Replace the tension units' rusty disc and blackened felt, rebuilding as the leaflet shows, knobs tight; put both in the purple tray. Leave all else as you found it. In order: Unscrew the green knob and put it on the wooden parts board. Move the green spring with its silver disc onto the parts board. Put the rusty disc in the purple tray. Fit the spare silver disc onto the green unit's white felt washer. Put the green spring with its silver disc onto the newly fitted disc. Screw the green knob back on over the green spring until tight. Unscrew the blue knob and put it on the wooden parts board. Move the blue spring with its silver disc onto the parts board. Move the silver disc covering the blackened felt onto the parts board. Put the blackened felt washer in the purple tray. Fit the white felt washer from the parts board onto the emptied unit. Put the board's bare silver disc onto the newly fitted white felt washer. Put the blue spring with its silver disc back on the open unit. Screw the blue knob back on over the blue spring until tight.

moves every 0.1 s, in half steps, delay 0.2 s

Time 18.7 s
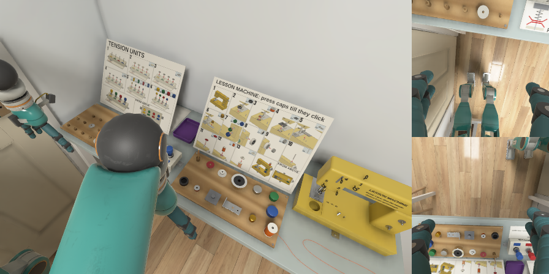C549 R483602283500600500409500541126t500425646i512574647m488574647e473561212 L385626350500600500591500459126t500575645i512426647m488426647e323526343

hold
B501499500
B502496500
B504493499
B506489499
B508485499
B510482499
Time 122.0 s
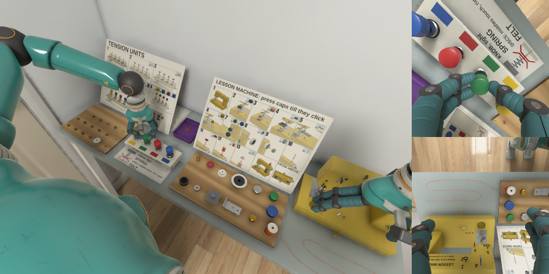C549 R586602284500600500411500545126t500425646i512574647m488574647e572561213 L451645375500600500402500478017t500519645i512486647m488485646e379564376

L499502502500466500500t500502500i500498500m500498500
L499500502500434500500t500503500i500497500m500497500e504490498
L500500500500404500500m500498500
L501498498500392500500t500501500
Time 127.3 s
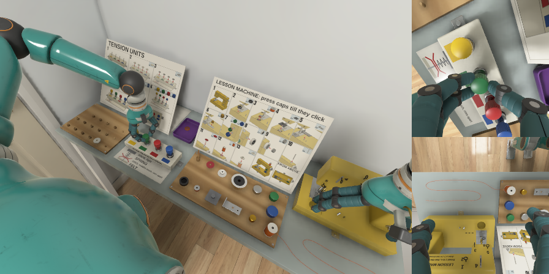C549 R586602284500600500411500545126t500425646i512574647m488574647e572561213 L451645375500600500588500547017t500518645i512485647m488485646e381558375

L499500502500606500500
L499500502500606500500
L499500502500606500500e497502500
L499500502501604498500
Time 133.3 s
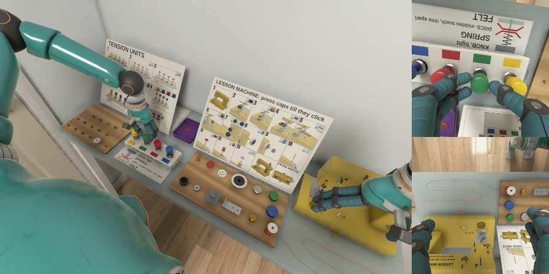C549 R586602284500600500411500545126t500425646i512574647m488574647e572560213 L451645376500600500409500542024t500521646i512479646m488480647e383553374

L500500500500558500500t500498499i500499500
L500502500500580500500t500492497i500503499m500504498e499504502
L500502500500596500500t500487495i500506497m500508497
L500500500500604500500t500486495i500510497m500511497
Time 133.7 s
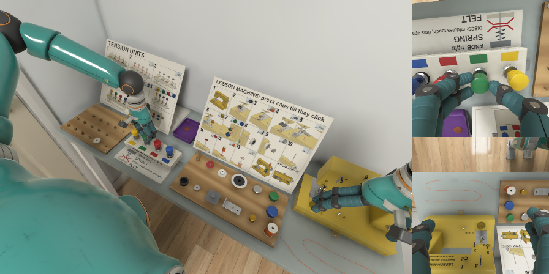C549 R586602284500600500411500545126t500425646i512574647m488574647e572560213 L451645376500600500421500561020t500520646i512482647m488483647e383554374

L501500498500606500500i500509497m500510496e496508502
L501500498500606500500
L501500498500606500500m500510496
L498500499500606500500e494504501
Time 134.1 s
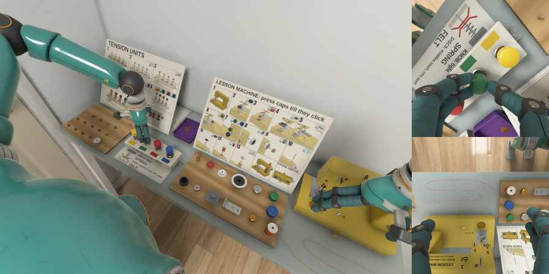C549 R586602284500600500411500545126t500425646i512574647m488574647e572560213 L451645376500600500490500599017t500517645i512483646m488484647e382556375

L498500499500606500500
L498500499500606500500
L498500499500606500500e499506502
L498500499500606500500
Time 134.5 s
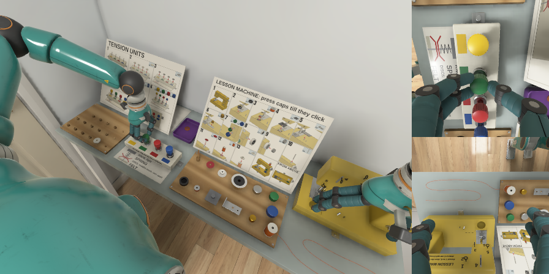C549 R586602284500600500411500545126t500425646i512574647m488574647e572560213 L451645376500600500564500577017t500518645i512484646m488484646e382557375

L497500500500606500500
L497500500500606500500e497502500
L497500500500604500500
L497500500500606500500
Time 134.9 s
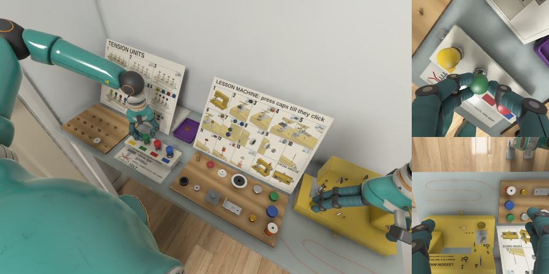C549 R586602284500600500411500545126t500425646i512574647m488574647e572560213 L451645375500600500600500508017t500518645i512484646m488484646e381559375

L497500500500606500500
L499500502500606500500e499506502
L498500503500606500500
L498500503501606498500e496500499
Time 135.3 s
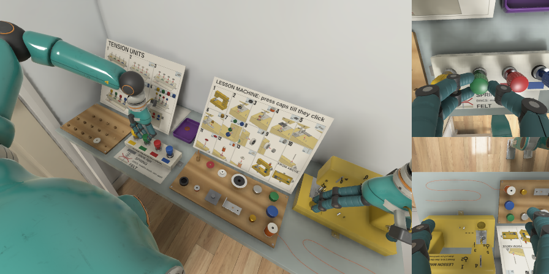C549 R586602284500600500411500545126t500425646i512574647m488574647e572560213 L451645375500600500576500435017t500518645i512484646m488485646e380561376

L498500503501604498500
L499500502500606500500
L500500503500606500500
L500500503501604498500e500502500
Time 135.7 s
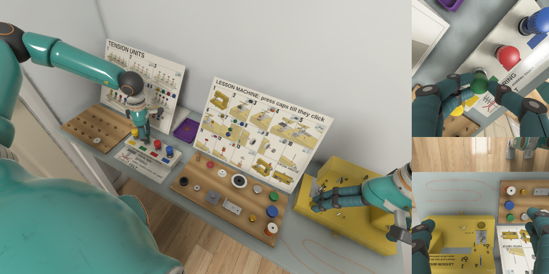C549 R586602284500600500411500545126t500425646i512574647m488574647e572560213 L451645375500600500508500400017t500518645i512484646m488485646e380561376

L500498503501606498500
L500498503500608500500
L500500503500602500500
L502500501500578500500e500498500
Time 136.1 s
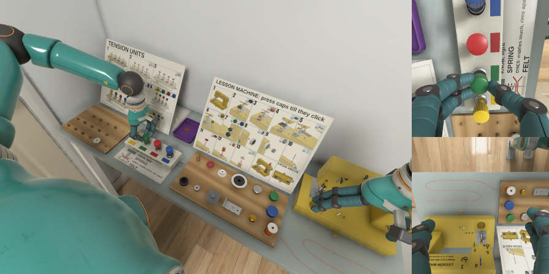C549 R586602284500600500411500545126t500425646i512574647m488574647e572560213 L451645375500600500434500424017t500518645i512484646m488485646e379563376

L500500500500554500500
L500500500500528500500
hold
hold
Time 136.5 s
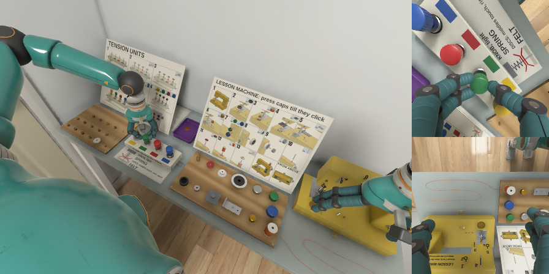C549 R586602284500600500411500545126t500425646i512574647m488574647e572560213 L451645375500600500403500474017t500518645i512483646m488485646e379563376

L500498500500498500500t500490496i500506498m500506498
L500498500500494500500t500497499i500502499m500502499
L500500500500484500500t500501500i500499500m500499500
L501500498500468500500t500502500i500498500m500498500
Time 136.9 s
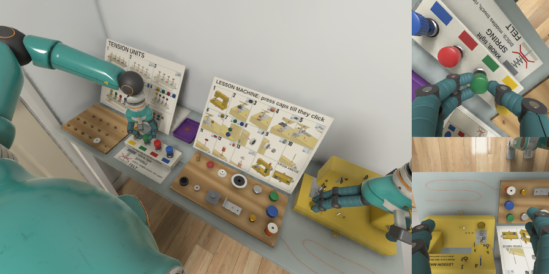C549 R586602284500600500411500545126t500425646i512574647m488574647e572560213 L451645375500600500403500477017t500518645i512483646m488485646e379563376

L501500498500436500500t500503500i500497500m500497500
L500500500500406500500i500497500e498494499
L500500500500394500500t500502500i500499500
L500500500500392500500i500499500m500498500
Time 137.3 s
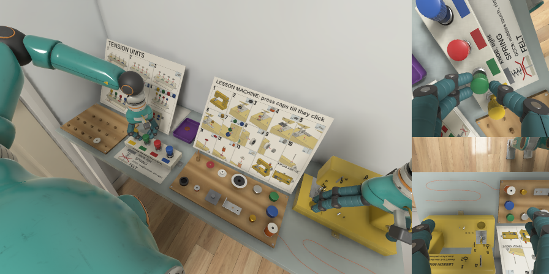C549 R586602284500600500411500545126t500425646i512574647m488574647e572560213 L451645375500600500417500444023t500521646i512481646m488482646e379563376

L500500500500390500500e501492498
Re502504501 L500500500500388500500
L503498500500390500500m500499500
L501502498500392500500e506494499
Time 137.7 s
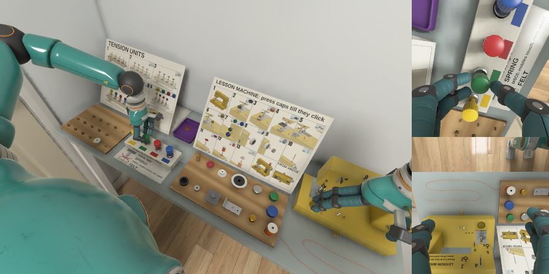C549 R586602284500600500411500545126t500425646i512574647m488574647e572560213 L451645375500600500484500401026t500522646i512479646m488480646e379562376

L500500500500390500500
L500500500500390500500
L499500502499390502500e506492499
L502500501499390502500
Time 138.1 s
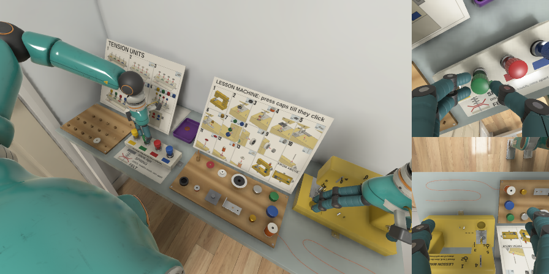C549 R586602284500600500411500545126t500425646i512574647m488574647e572560213 L451645375501600500561500421026t500522646i512479646m488479646e380561376

L502500501500390500500
L500498500502392501500
L500500500502390501500e501488498
L500500500500392500500
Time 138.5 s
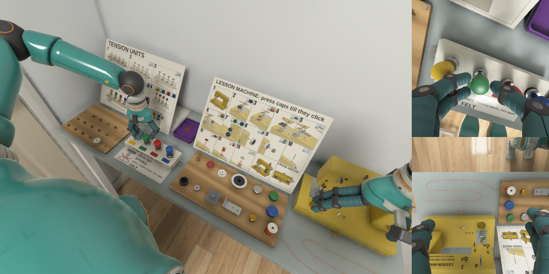C549 R586602284500600500411500545126t500425646i512574647m488574647e572561213 L451645375500600500600500491027t500522646i512479646m488479646e381560376

L500500500500392500500
L499500502500390500500e503492500
L500500500500390500500
L500500500500390500500e504488498
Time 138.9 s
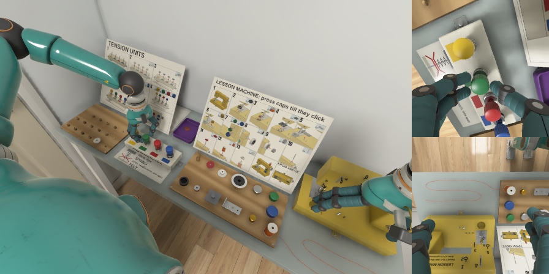C549 R586602284500600500411500545126t500425646i512574647m488574647e572560213 L451645376500600500575500566027t500522646i512479646m488479646e381558375

Re502504501 L500502500500390500500
L500498500500390500500
L498500499499392502500e504492498
L499498502500390500500
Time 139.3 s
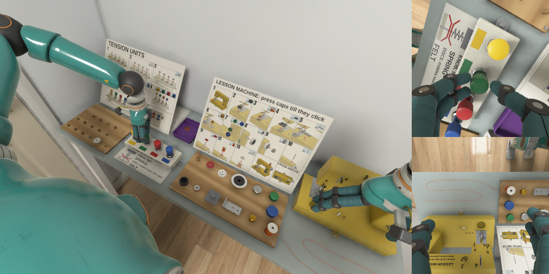C549 R586602284500600500411500545126t500425646i512574647m488574647e572560213 L451645375500600500502500600027t500522646i512479646m488479646e382556375

L500502500500390500500e502488497
L500500500500394500500
L500498500500418500500
L500500500500444500500
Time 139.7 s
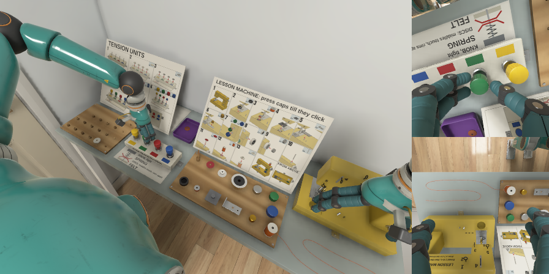C549 R586602284500600500411500545126t500425646i512574647m488574647e573561213 L451645376500600500429500570027t500522646i512479646m488479646e383554374

L500500500500472500500
L500500500
L500500500500498500500
hold
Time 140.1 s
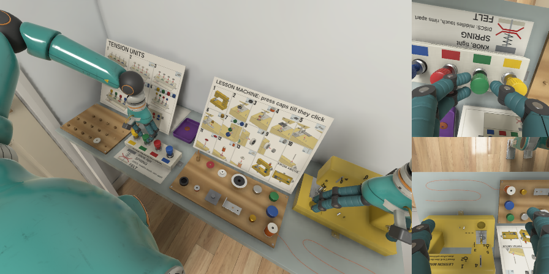C549 R586602284500600500411500545126t500425646i512574647m488574647e573561213 L451645376500600500409500541027t500522646i512479646m488479646e383553374

hold
L500500500500504500500t500495499i500503500m500504500
L500500500500506500500t500494499i500504500
L500500500500510500500t500495500m500504500
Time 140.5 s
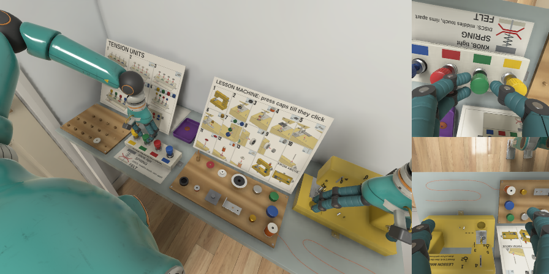C549 R586602284500600500411500545126t500425646i512574647m488574647e573561213 L451645375500600500409500541026t500522646i512479646m488479646e383553374

L500500500500518500500t500501500i500504500m500505500
L500500500500538500500i500504500e500500500
L500500500500558500500t500496499i500501500m500501500
L500500500500580500500t500491497i500504498m500504498
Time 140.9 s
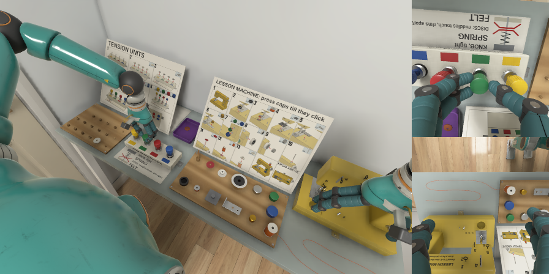C549 R586602284500600500411500545126t500425646i512574647m488574647e573561213 L451645375500600500414500551020t500520646i512482647m488483647e383554374

L500500500500598500500t500488496i500507497m500506497e499506502
L500500500500604500500t500491497
L500500500500606500500t500491497i500508498m500507498
L498500499500606500500t500489496i500509497m500508497e497504500
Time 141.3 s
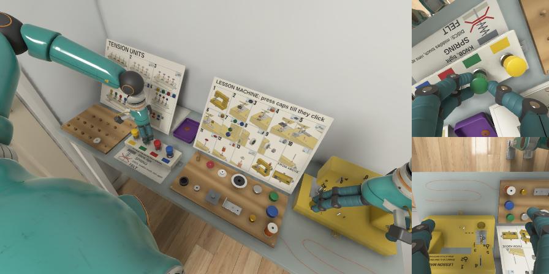C549 R586602284500600500411500545126t500425646i512574647m488574647e573561213 L451645376500600500461500592017t500518645i512483646m488484646e383555374

L498500499500606500500t500488496i500510497
L498500499500606500500m500509497
L498500499500606500500
L498500499500606500500t500487495e496506502
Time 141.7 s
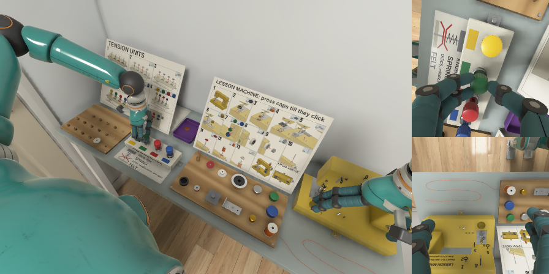C549 R586602284500600500411500545126t500425646i512574647m488574647e573561213 L451645376500600500538500592017t500518645i512483646m488485646e382556375

L497500500500606500500
L497500500500606500500
L497500500500606500500e497504500
L497500500500604500500
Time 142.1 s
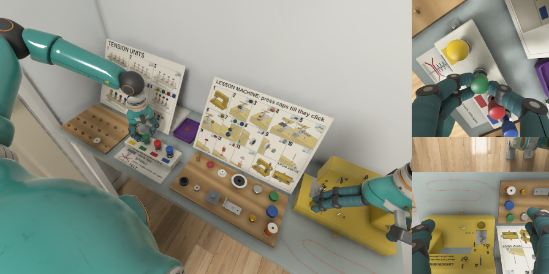C549 R586602284500600500411500545126t500425646i512574647m488574647e572561213 L451645375500600500593500537017t500518645i512484646m488485646e381558375

L499500502500606500500
L499500502500606500500e499506502
L499500502500606500500
L499500502500606500500
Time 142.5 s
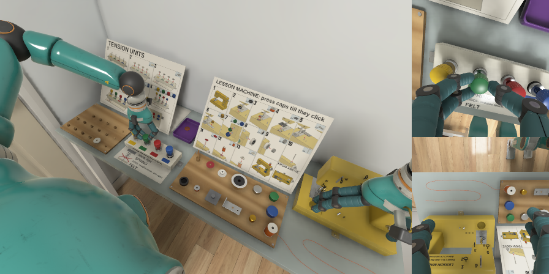C549 R586602284500600500411500545126t500425646i512574647m488574647e572561213 L451645375500600500592500461017t500518645i512484646m488485646e381560376

L499500502501606498500e496502499
L499500502501606498500
L499500502500606500500
L499500502500606500500
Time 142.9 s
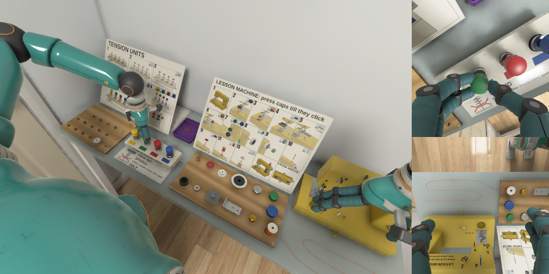C549 R586602284500600500411500545126t500425646i512574647m488574647e572561213 L451645375500600500537500407017t500518645i512484646m488485646e380561376

L500500503500606500500e497502500
L500500503500606500500
L500500503500606500500
L502500501500606500500e499506502
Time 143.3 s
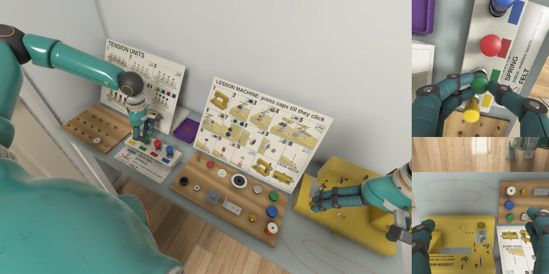C549 R586602284500600500411500545126t500425646i512574647m488574647e572561213 L451645375500600500459500409017t500518645i512484646m488485646e379562376

L500500500500602500500
L500500500500580500500
L500500500500554500500e500500500
L500500500500526500500
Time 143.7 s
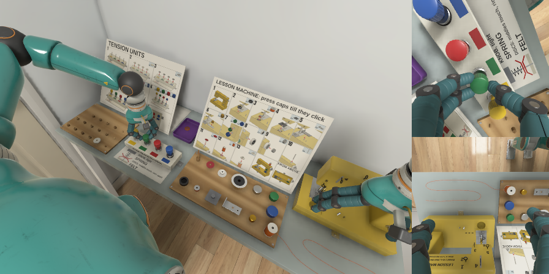C549 R586602284500600500411500545126t500425646i512574647m488574647e573561213 L451645375500600500408500461017t500518645i512483646m488485646e379564376

L500500500500508500500
hold
hold
L500500500500498500500t500493498i500505499m500504499
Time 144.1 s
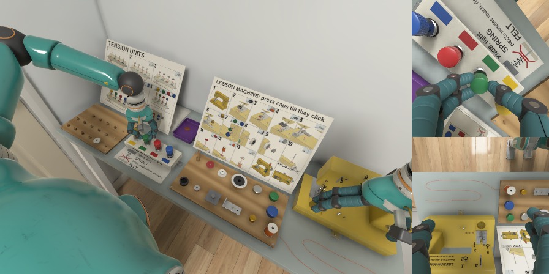C549 R586602284500600500411500545126t500425646i512574647m488574647e573561213 L451645375500600500402500478017t500518645i512483646m488485646e379564376

L500500500500494500500t500501500i500501500m500501500
L500500500500484500500t500502500i500499500m500499500
L500500500500468500500t500503500i500497500m500497500
L500500500500436500500t500503500i500496500m500497500
L501500498500406500500e506492499
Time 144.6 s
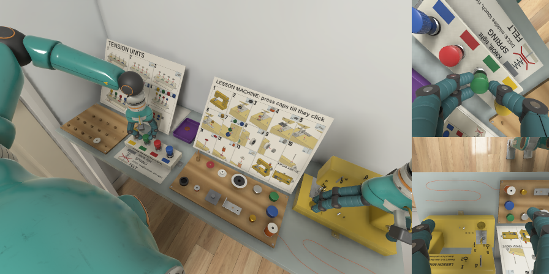C549 R586602284500600500411500545126t500425646i512574647m488574647e573561213 L451645375500600500404500473020t500520646i512483647m488484647e379564376

L501500498500394500500t500501500m500497500
L501500498500392500500
L500500500500390500500m500498500e501492498
L500500500500390500500
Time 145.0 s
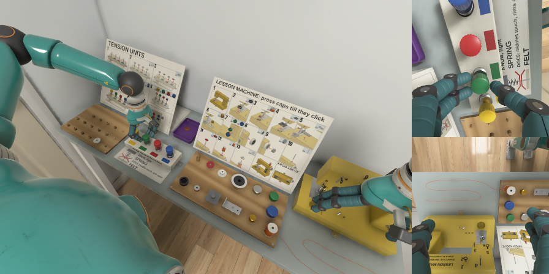C549 R586602284500600500411500545126t500425646i512574647m488574647e573561213 L451645375500600500437500422026t500522646i512479647m488481647e379563376

L500498500500390500500m500499500
L500502500500392500500e503496500
L500500500500390500500
L500500500500390500500e504488498
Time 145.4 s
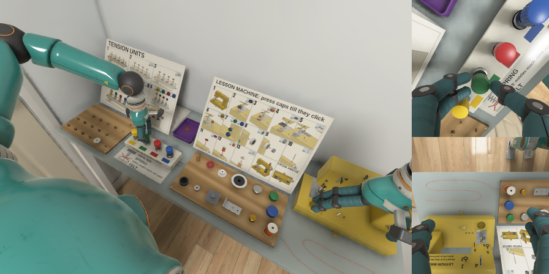C549 R586602284500600500411500545126t500425646i512574647m488574647e572561213 L451645375500600500504500400027t500522646i512479647m488479647e380562376

L500500500500388500500
L502500501500390500500
L502500501500392500500
L500500500500390500500e504488498
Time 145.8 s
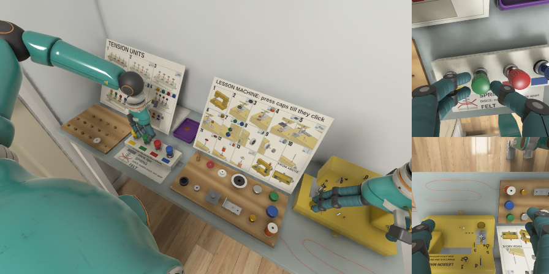C549 R586602284500600500411500545126t500425646i512574647m488574647e573561213 L451645375500600500583500444027t500522646i512479647m488479647e380560376

L500500500500390500500
L500498500500390500500
L499500502499390502500
L499500502499390502500e503490500
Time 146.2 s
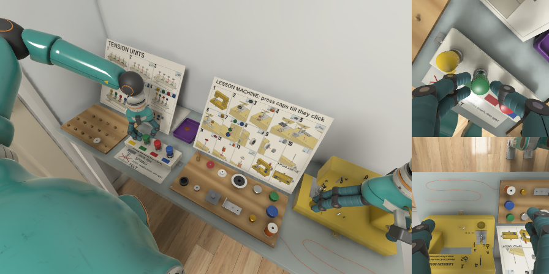C549 R586602284500600500411500545126t500425646i512574647m488574647e573561213 L451645375501600500598499521027t500522646i512479647m488479647e381558375

L500500500500392500500
L500500500500392500500
L500502500500390500500e503492500
L500500500500388500500
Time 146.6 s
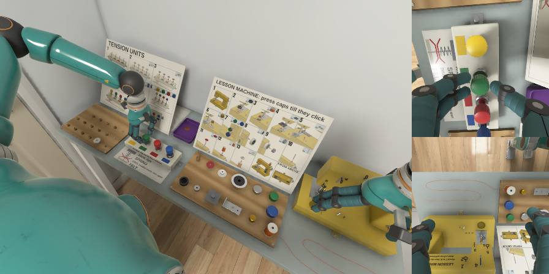C549 R586602284500600500411500545126t500425646i512574647m488574647e572561213 L451645376500600500551500586027t500522646i512479647m488479647e382557375

L500498500500390500500
Re499500502 L500502500499392502500e507490497
L500500500500390500500
L500498500500394500500
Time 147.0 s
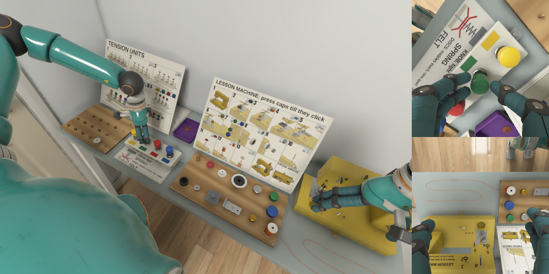C549 R586602284500600500411500545126t500425646i512574647m488574647e572560213 L451645375500600500472500596027t500522646i512479647m488479647e382556375

L499498502500418500500
L500500500500446500500e507492497
L500500500500472500500
hold
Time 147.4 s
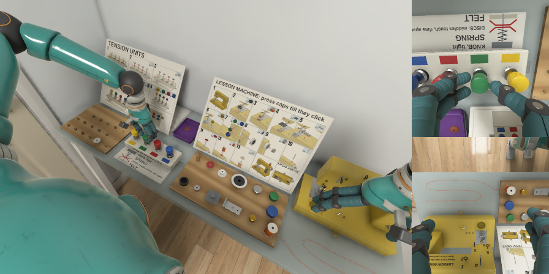C549 R586602284500600500411500545126t500425646i512574647m488574647e572560213 L451645376500600500418500557027t500522646i512479647m488479647e383554374

hold
L500500500500500500500
hold
Lt500495500i500505500m500505500
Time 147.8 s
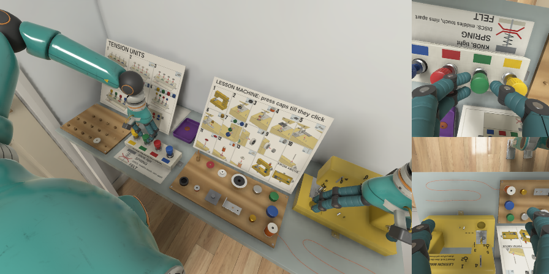C549 R586602284500600500411500545126t500425646i512574647m488574647e572561213 L451645376500600500409500541027t500522646i512479647m488479647e383553374

L500500500500502500500i500506500
L500500500500506500500t500495500m500505500
L500500500500510500500t500500499m500505500
L500502500500518500500i500501500m500506500
L500502500500538500500t500493498i500505498m500504499
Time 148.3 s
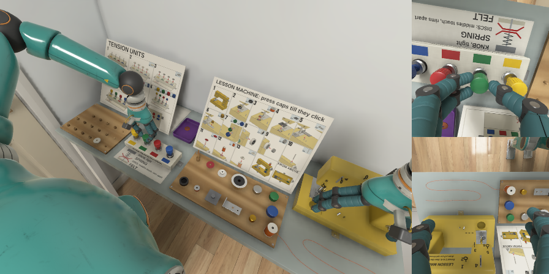C549 R586602284500600500411500545126t500425646i512574647m488574647e572561213 L451645376500600500410500543020t500519646i512482647m488483647e383553374

L500500500500558500500t500483494i500512495m500509496
L498500499500580500500t500479492i500516494m500512494
L500500500500596500500t500481492e499504502
L500500500500604500500
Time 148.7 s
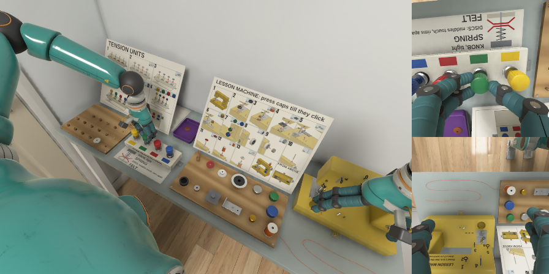C549 R586602284500600500411500545126t500425646i512574647m488574647e572561213 L451645376500600500424500565017t500518645i512483647m488485647e383554374

L498500499500606500500t500480491i500518493m500514494
L498500499500608500500t500479490m500515493e496508502
L498498499500606500500t500476488i500520491m500517492
L498498499500604500500t500475488i500521491m500518492
